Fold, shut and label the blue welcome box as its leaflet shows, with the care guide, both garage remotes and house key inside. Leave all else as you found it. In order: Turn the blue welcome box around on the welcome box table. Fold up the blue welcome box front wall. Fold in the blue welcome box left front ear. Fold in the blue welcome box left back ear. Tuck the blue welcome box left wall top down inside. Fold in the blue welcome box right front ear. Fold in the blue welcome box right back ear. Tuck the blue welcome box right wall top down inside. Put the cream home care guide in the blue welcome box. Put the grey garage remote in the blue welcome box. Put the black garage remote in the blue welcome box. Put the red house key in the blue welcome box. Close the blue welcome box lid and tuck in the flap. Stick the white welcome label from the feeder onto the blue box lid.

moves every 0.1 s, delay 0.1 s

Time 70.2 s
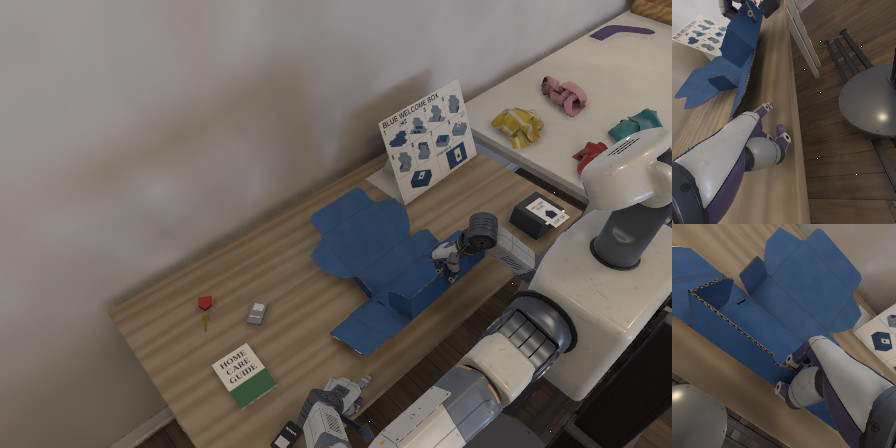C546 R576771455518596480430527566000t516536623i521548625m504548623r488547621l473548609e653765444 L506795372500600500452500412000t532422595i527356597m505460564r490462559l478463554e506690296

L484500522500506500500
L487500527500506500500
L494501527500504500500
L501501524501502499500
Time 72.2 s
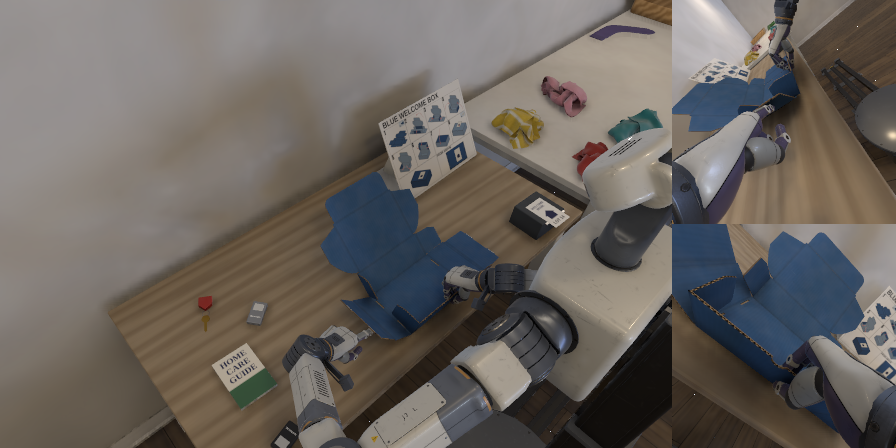C546 R580787450491599507427489568000t516536623i521548625m504548622r488546620l473548609e683762437 L508778401509599511435515426000t532422595i526360602m505460564r490462559l478463554e502704307

L516474520494506505500i501496495
L519475522493505506500
L520477522493505507500i502496495
L520481521493504507500
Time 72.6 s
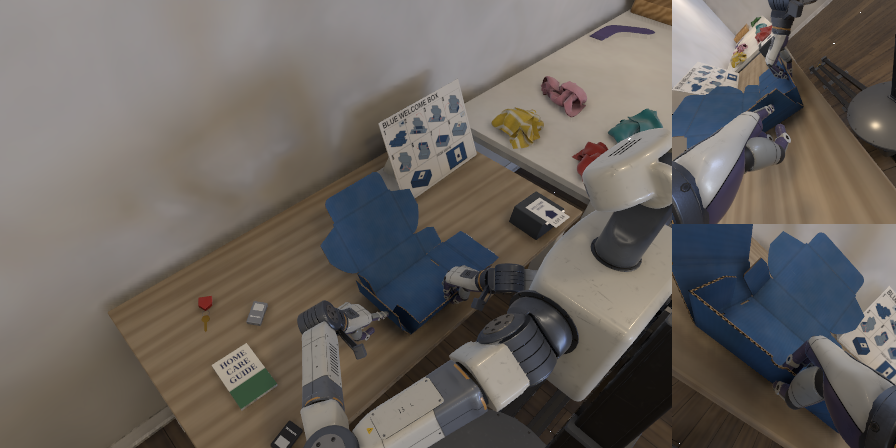C546 R580787450491599507427489568000t516536623i521548625m504548622r488546620l473548609e683762437 L515768409501600502428502430000t532422595i526359600m505460564r490462559l478463554e499707314

L516485519493503506500
L509491513496502504500i501496495
Li500496495
L500500501i499496495
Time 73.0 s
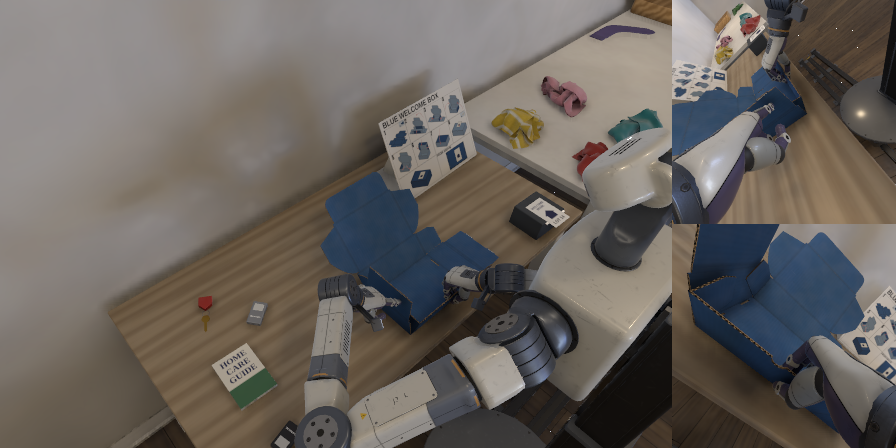C546 R580787450491599507427489568000t516536623i521548625m504548622r488546620l473548609e683762437 L519764414494600495427493433000t532422595i528357598m505460564r490462559l478463554e496709322

Li498496495
Li497496495
Li498496495
Li499497495
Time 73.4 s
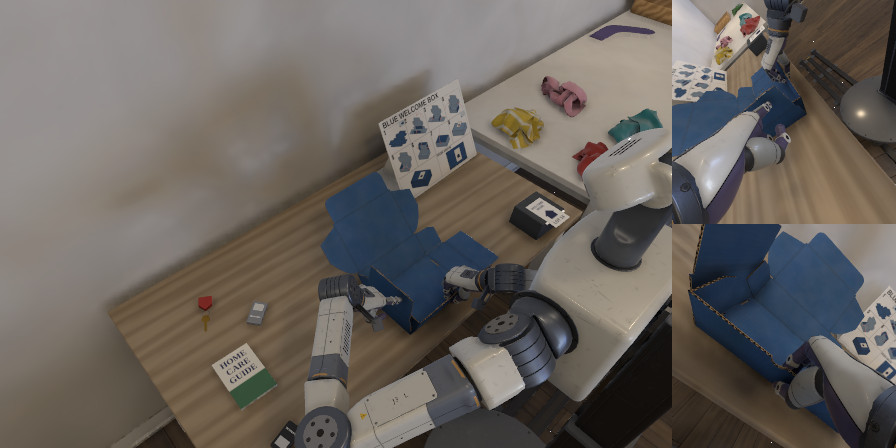C546 R580787450491599507427489568000t516536623i521548625m504548622r488546620l473548609e683762437 L519764414495600496426493433000t532422595i525353593m505460564r490462559l478463554e496709321

Li501497495
Lt500503504i501499499m500500502
Lt498521520i499510511m500501517r500503508l501500502
Lt493549531i497523522m500484546r499499533l502504518
Lt488574525i496533526m499456556r497466560l499489545
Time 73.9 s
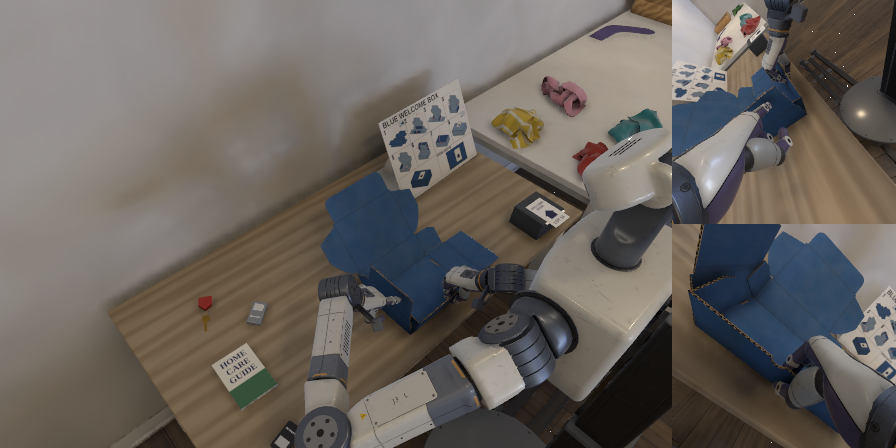C546 R580787450491599507427489568000t516536623i521548625m504548622r488546620l473548609e683762437 L519763414495600496427493432014t531441614i524363605m505461584r490466570l479465559e496709321

Lt487563511i497530519m499436541r498439554l493453551
Lt489543499m499448517r498432528l493432529
Lt493522496i499510504l496444503
Lt496512497i500503502m500486499
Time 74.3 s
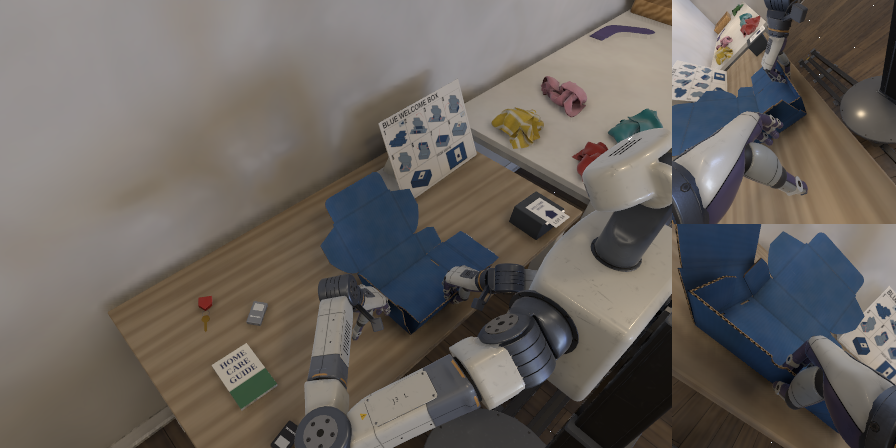C546 R580787450491599507427489568000t516536623i521548625m504548622r488546620l473548609e683762437 L519764414495600496427493433096t516507625i521393624m504398626r487398623l472405607e496709321

Lm500491498l500491495
hold
hold
hold
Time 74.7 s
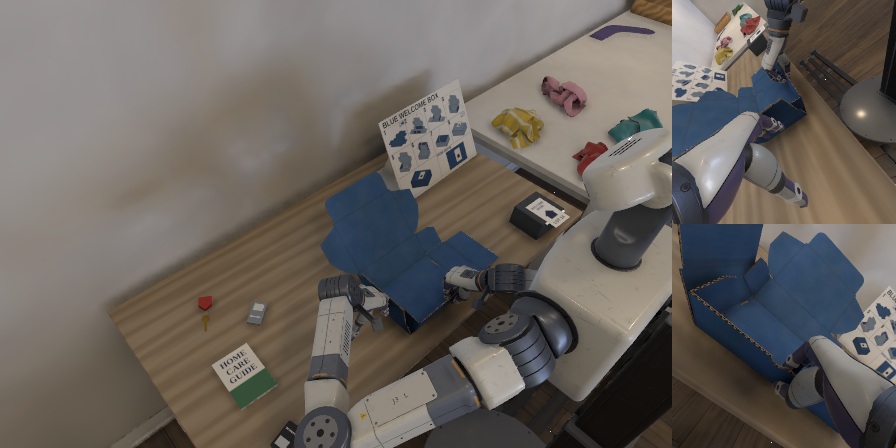C546 R580787450491599507427489568000t516536623i521548625m504548622r488546620l473548609e683762437 L519764414495600496427493432096t515513623i521396625m504389624r487394622l473399604e496709321

R498510502 L501497508t500493502i500507501m500509501r500507500l499505503
R497511504 L504493515499501500500t500488502i500512501m500516501r500511500
R496511505 L505491519t500489501i500510500r500511499l500505503
R496512505 L504491519499501501500t500496500m500510500r500503499l500503501
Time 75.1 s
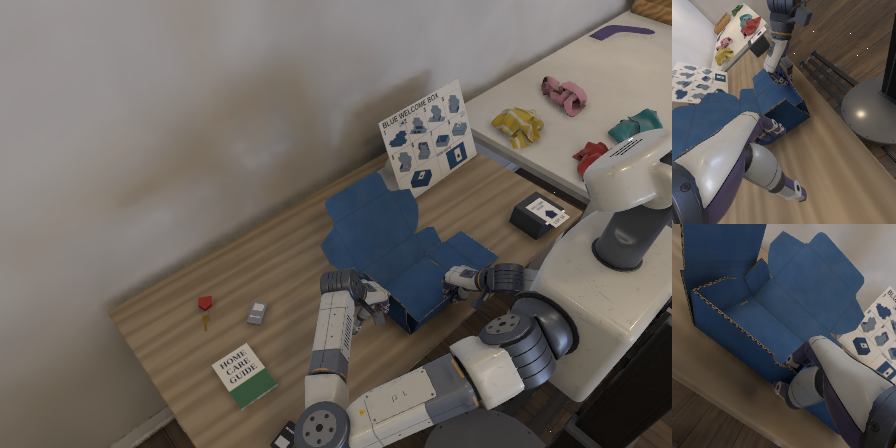C546 R580787451491599507427489568000t516536623i521548625m504547622r488546620l473548609e683762437 L521761418495600495426493433081t515502625i521408627m504404625r487404622l472404607e495711327

R497512504 L504491519499501501500t500498500i500499499r500504500l500502501
L505492519i500499500m500501500
R499512502 L509496517499501500500t500491501i500504500m500501500e497503520
L512499516t501484501i500508501m500502500e498503517
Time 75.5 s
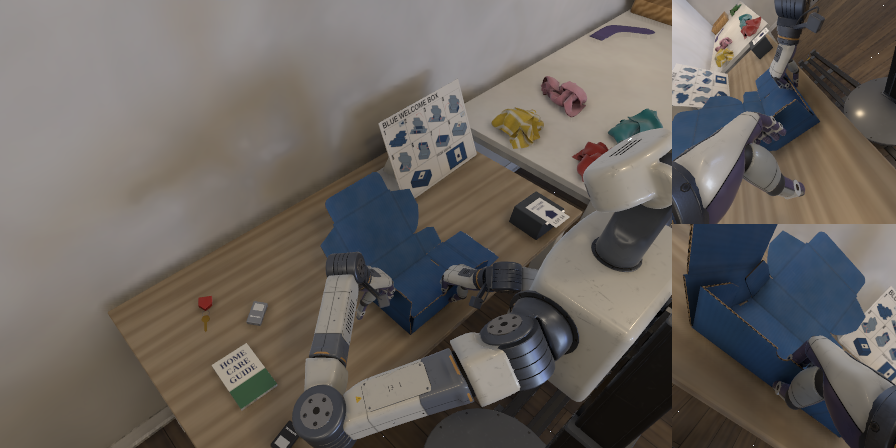C546 R579787452491599507427489568000t516536623i521548625m504548622r488546621l473548609e682762438 L524757425494600494425491434076t515499625i521408626m504408625r487408622l472406608e494713335

L514500515t501480500i500510501m500504500
L513500514i500507500m500504500
L508501510t499511499i500494499m500497500
Lm500495500
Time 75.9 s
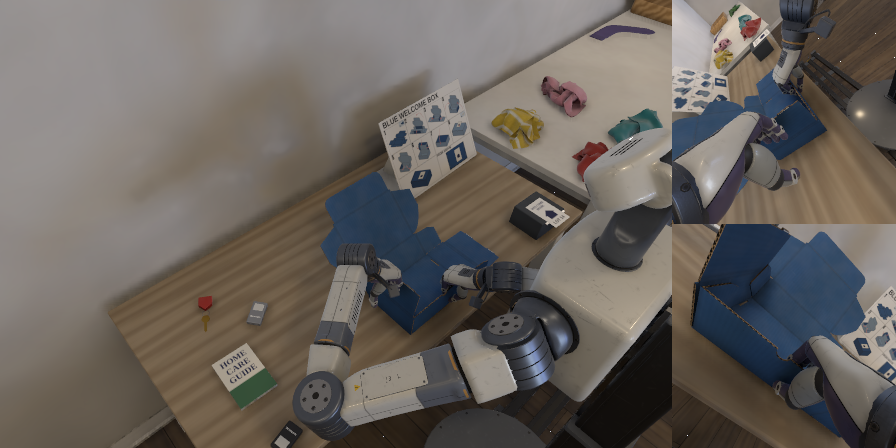C546 R579787452491599507427489568000t516536623i521548625m504548622r488546621l473548609e682762438 L529757430493600494425491434051t516481625i521418626m504413625r487408622l472406608e494715340

Lm500494499
Lt500506499m500495499
hold
hold
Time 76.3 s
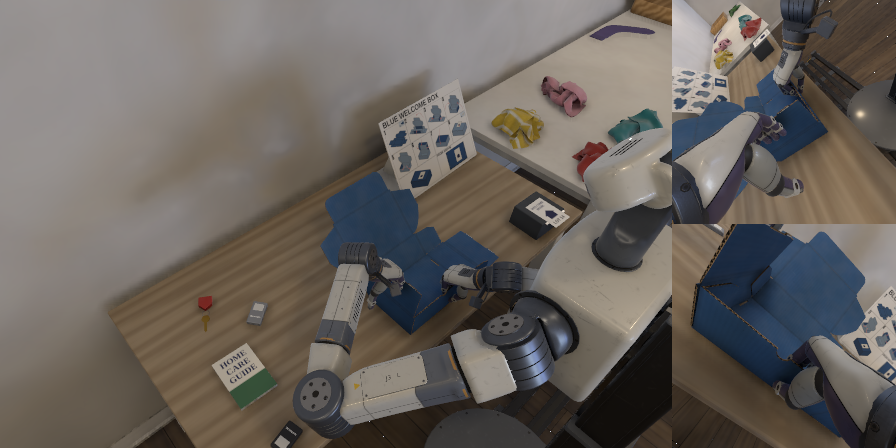C546 R579787452491599507427489568000t516536623i521548625m504548622r488546621l473548609e682762438 L530757430493600494425491434075t515498624i521409625m504408625r487408622l472406608e494715341

hold
L498501502m499498500
hold
Lm499499501
Lm500499501
hold
L499502502500500500500
L502502506t500495500i500505500m500504500r500504500l500504502
L509502511
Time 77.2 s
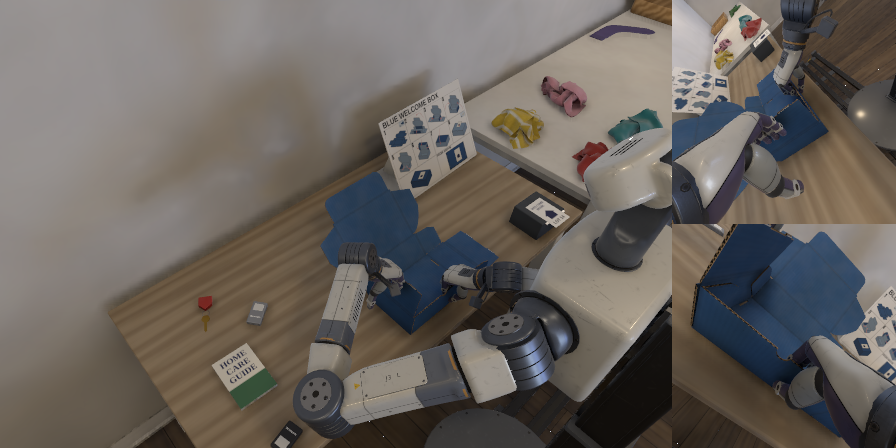C546 R579787452491599507427489568000t516536623i521548625m504548622r488546621l473548609e682762438 L530757431493600494425491434075t515498624i521409625m504407626r487408622l472406608e494715341

L514503516t500495500i500505500m500505499r500504500
L516505517t500496500i500504500m500505499r500505500l500504500
L515508517t500493500m500501500
L514511516t501485499i500508500m500501500
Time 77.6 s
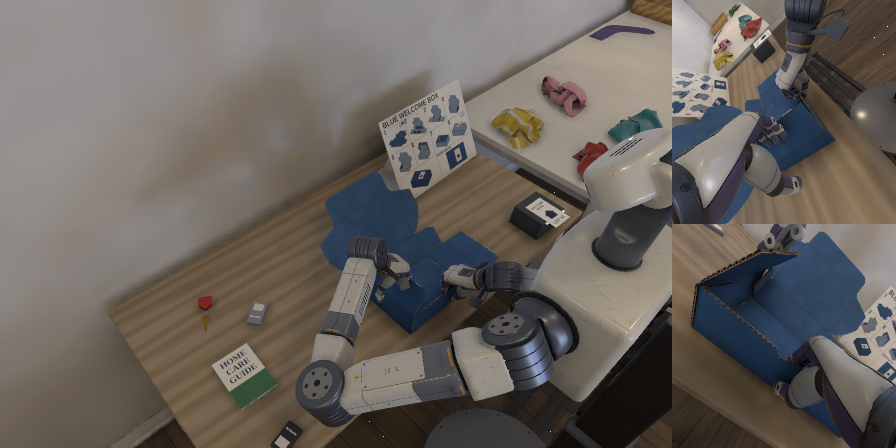C546 R579787452491599507427489568000t516536623i521548625m504548622r488546621l473548609e682762438 L537759437493600494425491435059t515491624i521416625m504418625r487415622l472413609e495719349

L513514514t500499500i500501500m500498501
L512517512i500499500m500497500
L508514509
L503509506i500495500m500496500
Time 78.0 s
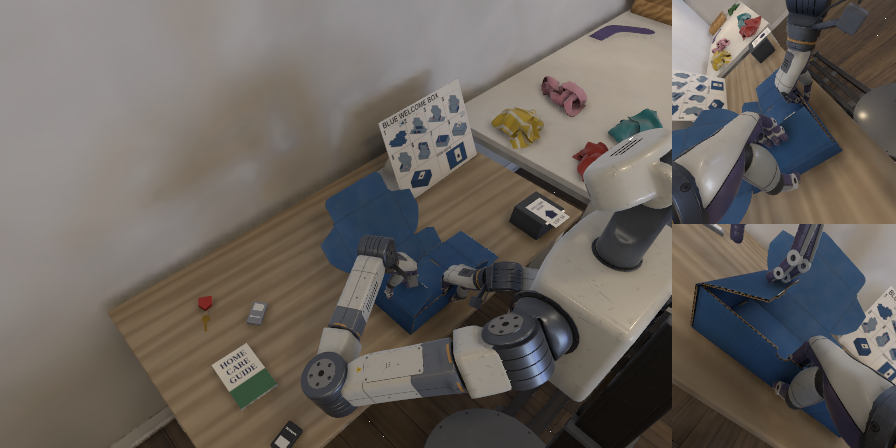C546 R579787452491599507427489568000t516536623i521548625m504548622r488546621l473548609e682762438 L542764441493600494425491434055t515489624i521420625m504417625r487415622l472414609e498722355

L500504503
Lt500501500i500494500m500497501
L499502501i500493500
R499511502t502520493i498488495m500497499r500498499
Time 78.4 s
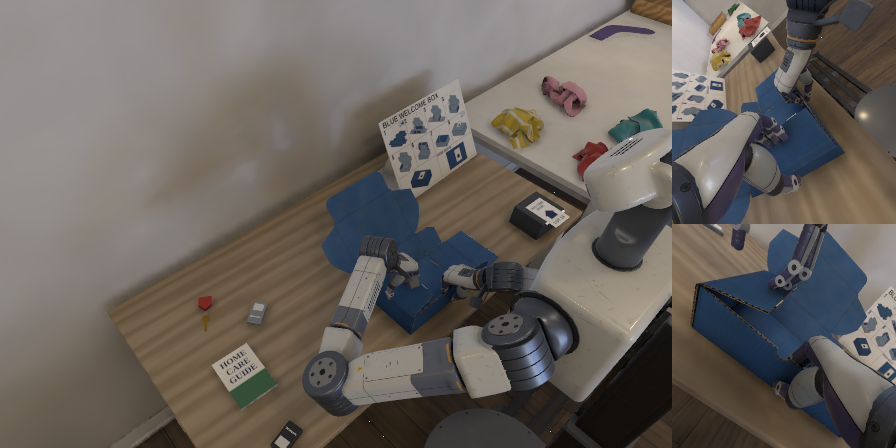C546 R579787452491599507427489568000t516536623i521548625m504548622r488546621l473548609e682762438 L542765442493600494425491435058t515490624i521418625m504416625r487415622l472414609e498723355

R499507502t500507498i499496499m500499500r500499500 Li500494500
R499503502t500499500i501501500m500501500r500501500l500501500 Li500494500
R499499502t500497500i502503500m500503500r500503500l500504500
R499494502t500495500i501504500m500505500r500504500l500505500
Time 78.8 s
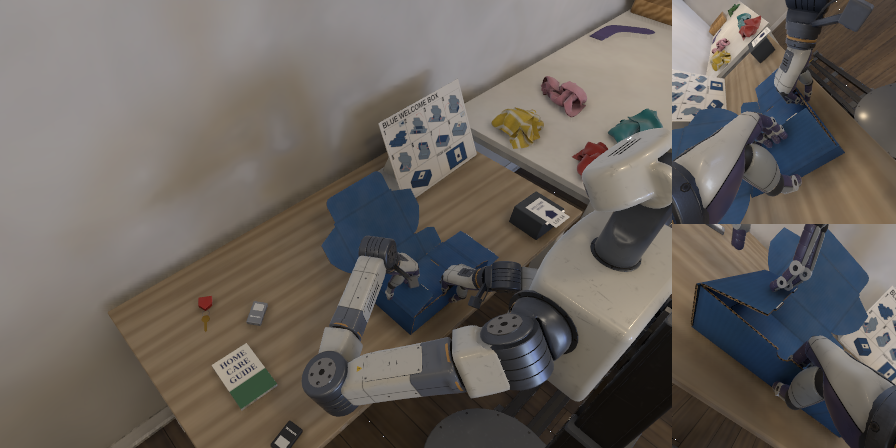C546 R579787452493600507427490568001t516534623i521550625m504549623r488548621l473549609e681762438 L542765442494600494425492435060t515490624i521415625m504415626r487415622l472414609e498723355

R500479501t500483500i501522499m500521501r500525502l499521501
R499464501t499473500i501531500m500524502r499529501l498528502 Lm500501500
R494454506t499481501i500525500m500520502r500523500l500526501 Li500498500
R488451514t499492500i499514500m500515501e459506517 Li501499500m500502499
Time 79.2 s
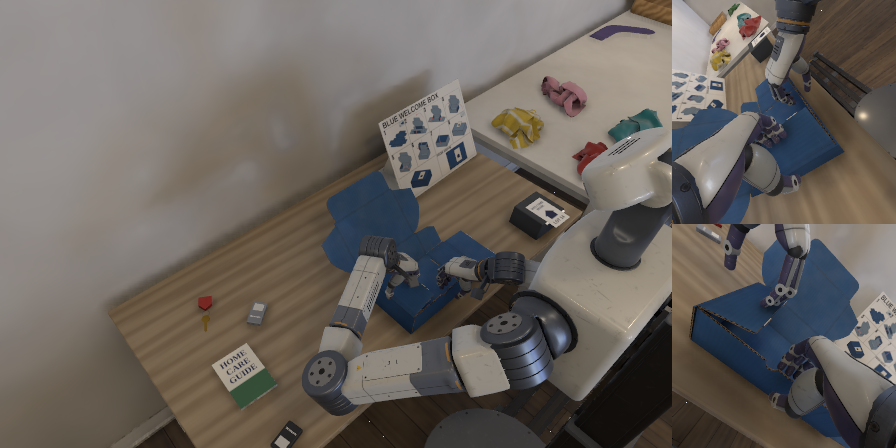C546 R578774453492599507427490568049t515511624i522578625m504573625r487575622l471577611e675763439 L542765442494600494425491434061t515490624i521414625m504415626r487415622l472414609e498723355

R480454524r501507499l501508499
R474460531501499500500t500502500m500506500 Li501500500m500501500
R470463534r500504500l500502499e449493530 Li501501500
R470464534e454484542 Li500501500
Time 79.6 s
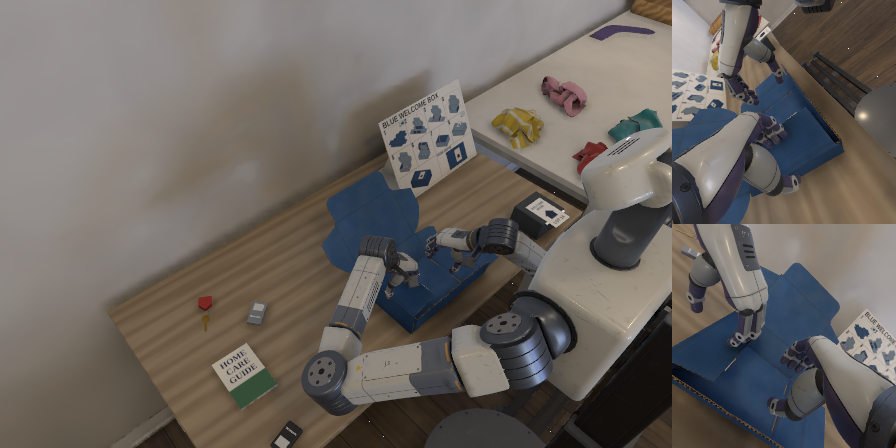C546 R568756464492599508427489567055t515512624i521582625m504582625r488582621l472584610e654763450 L542765442494600494425491434060t515490624i521414625m504416625r487415622l472414609e498723355

R470464535500499501500e458479545 Li500501500
R470465536e465473546 Li500501501
R470466534501499501500e467471540 Li500502501
R470464535e471465541
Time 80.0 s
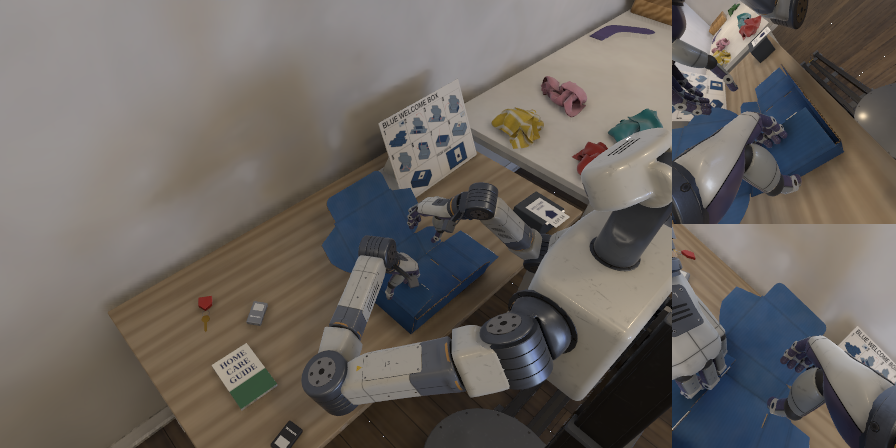C546 R556741479491599508426488566055t515512624i521582625m504582625r488582622l472584609e638752468 L542765442494600494425491435060t515490624i521415626m504416626r487415622l472414609e498723355

R470465535e472466534 Li500502500
R470465535e473467527
R469467536501499501500e477464527
R468472537e481465524 Li500501499
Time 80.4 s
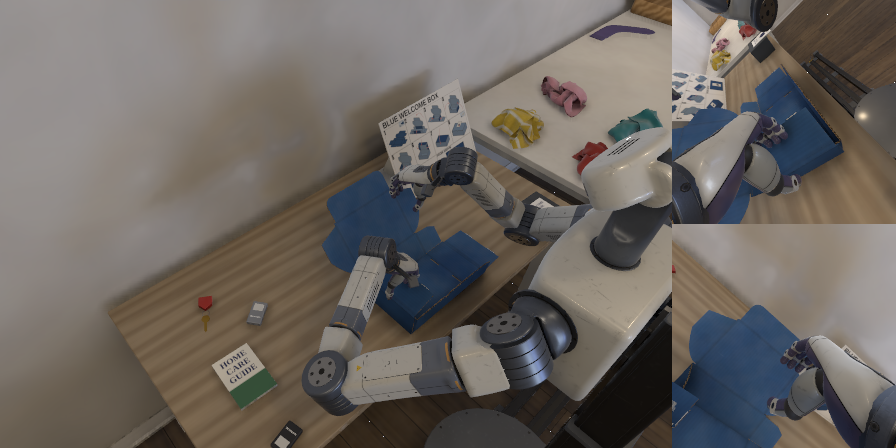C546 R543726494491599508426488566055t515512624i521582625m504582625r488582622l472584609e626737482 L542765442494600494425491435059t515490624i521416626m504416626r487415622l472414609e498723355

R467488540e484474514
R465505539500499501500e490481510
R466521538e496485509 Li499500500
R469531537e496491504 Li499499500
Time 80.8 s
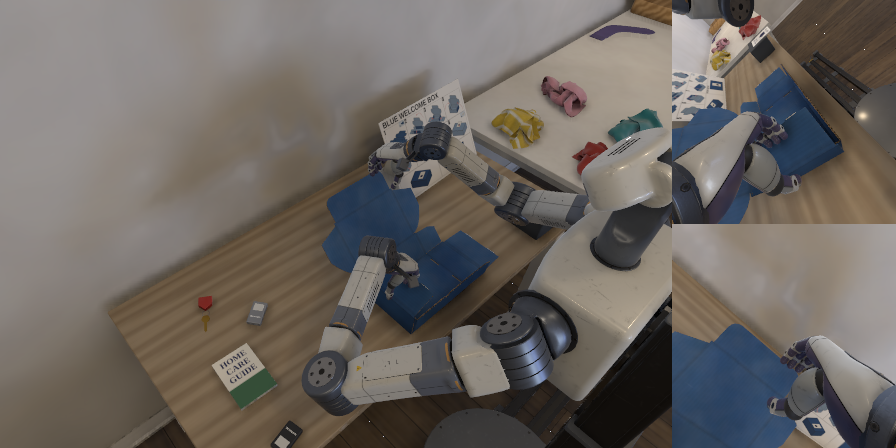C546 R529726510491599508425488565055t515512624i521582625m504582625r487582622l472584609e621727487 L542765442494600494425491435058t515490624i521417625m504416625r487415622l472414609e498723355

R470537536501501501500e491496498
R472537531 Lm500499500
R486536516
R502534498 Li500498501
